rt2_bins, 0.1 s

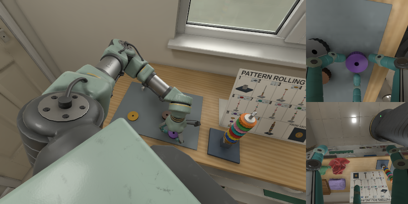R 385 -401 465, 0 0 -100, 0 100 0, 142, tips 0 -82 147, 71 41 147, -71 41 147. L 363 228 23, 0 0 -100, -36 -93 0, 59, tips 0 38 140, 32 -19 139, -32 -19 139. Base. Head 48 52. Camera 75 55 694, 40 45 -79, 74 -67 0

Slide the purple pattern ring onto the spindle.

0 128 128 128 128 128 128 0 128 128 128 128 128 128 128 128 128 128 128 127 128 128 128 166 128 128 127 127 128 126 129 128 126 128 128 128 128 128
